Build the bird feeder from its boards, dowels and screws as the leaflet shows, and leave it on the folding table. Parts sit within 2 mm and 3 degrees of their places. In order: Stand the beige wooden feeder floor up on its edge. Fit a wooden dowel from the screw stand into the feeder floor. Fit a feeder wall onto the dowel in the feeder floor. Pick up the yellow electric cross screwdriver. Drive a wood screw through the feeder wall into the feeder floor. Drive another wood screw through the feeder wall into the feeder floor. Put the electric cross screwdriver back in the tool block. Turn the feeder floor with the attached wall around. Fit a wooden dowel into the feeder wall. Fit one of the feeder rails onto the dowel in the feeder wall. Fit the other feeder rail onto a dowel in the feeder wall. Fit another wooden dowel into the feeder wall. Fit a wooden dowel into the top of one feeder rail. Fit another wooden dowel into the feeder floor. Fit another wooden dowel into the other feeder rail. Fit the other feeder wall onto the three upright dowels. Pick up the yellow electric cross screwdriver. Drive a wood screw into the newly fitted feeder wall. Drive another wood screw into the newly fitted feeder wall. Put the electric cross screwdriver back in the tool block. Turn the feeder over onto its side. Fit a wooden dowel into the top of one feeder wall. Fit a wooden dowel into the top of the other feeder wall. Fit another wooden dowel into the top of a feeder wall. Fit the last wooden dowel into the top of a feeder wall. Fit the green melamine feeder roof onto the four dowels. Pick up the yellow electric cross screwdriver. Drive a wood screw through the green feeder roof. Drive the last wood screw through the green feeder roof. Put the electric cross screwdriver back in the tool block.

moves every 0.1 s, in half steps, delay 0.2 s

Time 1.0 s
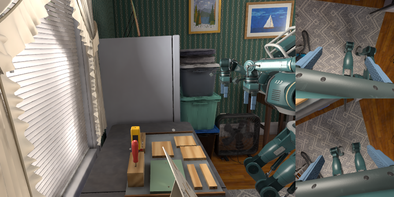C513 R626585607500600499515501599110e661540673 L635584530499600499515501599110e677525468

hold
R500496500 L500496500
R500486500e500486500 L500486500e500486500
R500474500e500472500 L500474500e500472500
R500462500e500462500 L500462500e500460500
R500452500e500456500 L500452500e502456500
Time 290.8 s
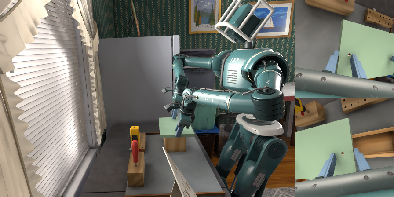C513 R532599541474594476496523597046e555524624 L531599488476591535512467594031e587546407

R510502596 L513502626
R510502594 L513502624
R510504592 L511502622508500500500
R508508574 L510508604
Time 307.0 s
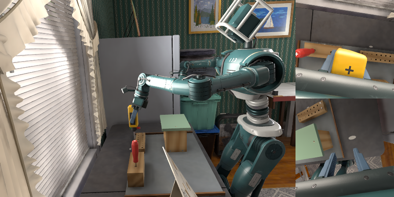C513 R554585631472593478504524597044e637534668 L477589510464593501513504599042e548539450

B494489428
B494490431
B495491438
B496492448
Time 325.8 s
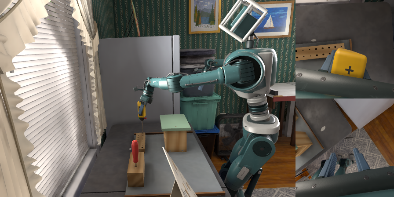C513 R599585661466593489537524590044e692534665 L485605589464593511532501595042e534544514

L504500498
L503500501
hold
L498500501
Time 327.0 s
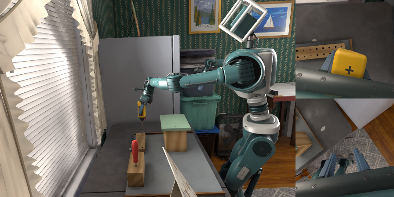C513 R599585661466593489537524590044e692534665 L485604589464593510532502595042e533544514

L500472500
L500468500
L502466499
L504460498
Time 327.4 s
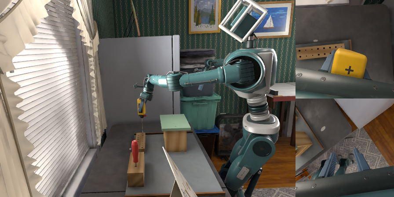C513 R599585661466593489537524590044e692534665 L485600589464593510532502595042e533542513

L507454492
L521436475e489464461
L537420452500498500500e485454434
L548414438
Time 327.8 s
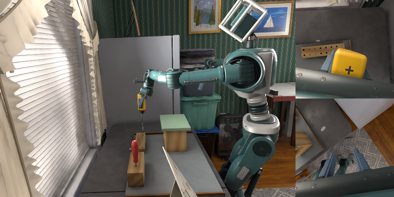C513 R598585661466593489537525590044e692534665 L487589587464593510532502595042e531537509

L554418435500498500500
L558426434
L562432429499498498500
L569444424499496498500
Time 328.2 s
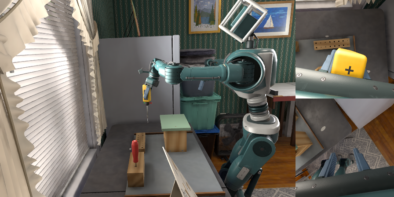C513 R599585661466593489537525590044e692535665 L496574575463592511531501595042e530530497

L574454422
L578468420e514482425
L581480418499498498500
L580492417499496498500
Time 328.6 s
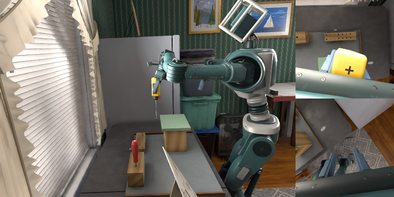C513 R599585661466593489537525590044e692535665 L510563559463592510529501596042e531526481

L580500417
L576510421
L566518434499498498500
L541522459
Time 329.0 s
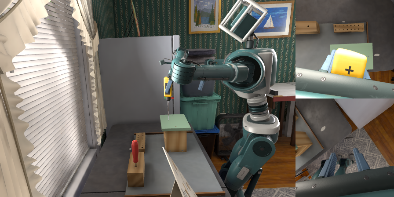C513 R599585661466593489537525590044e692535665 L527561542463592510528501596042e535525465

L515520484
hold
hold
hold
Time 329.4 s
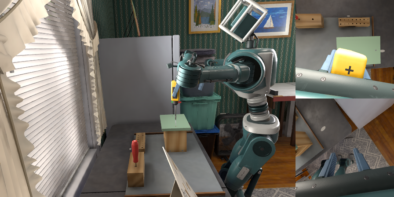C513 R599585661466593489537524590044e692535665 L534565535463593510527501596042e539527457

hold
L500502500
L500504500
L500508500
L500512500
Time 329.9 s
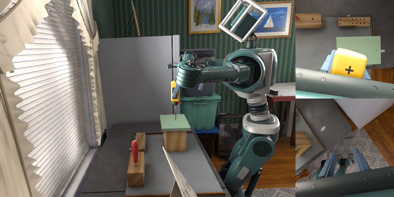C513 R599585661466593489537524590044e692535665 L534566535463593509527501596042e539527457

L502518499
L502522499
L500522500
L500518500
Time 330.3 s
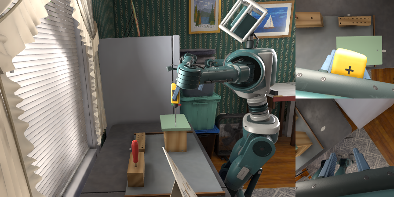C513 R599585661466593489537524590044e692535665 L534570535463593510527501596042e539529456

L500512500e502496499
L502512499e501500502
L500516500e501504502
L500520500
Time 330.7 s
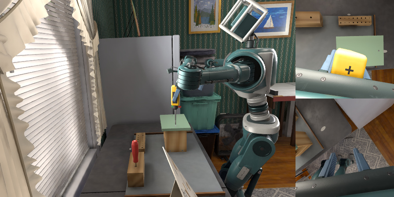C513 R599585661465593489537525590044e692534665 L534571535463592510527501596042e539530456

L500524500
L499528498
L499532498
L499534498499500498500
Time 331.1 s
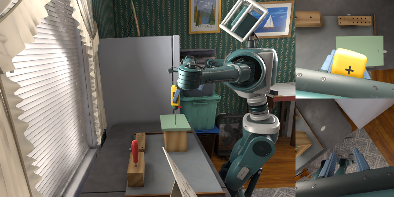C513 R599585660465593489537525590044e692534665 L534572535462592510527501596042e539530456

L497536499
hold
L496536500
L497536499
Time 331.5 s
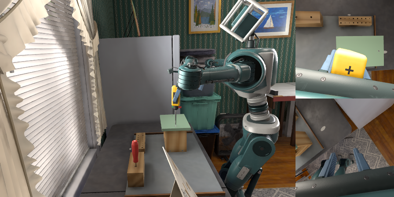C513 R599585661465593489537525590044e692534665 L534572535462592509526501597042e539530456

L497536499
L496536500
L496536500
L496536500
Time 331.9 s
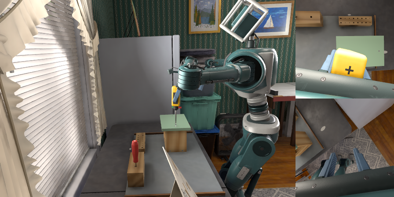C513 R599585660465593489537525590044e692534665 L534572535462592509526501597042e539530457

L497536499
L497536499
L496536500
L496536500
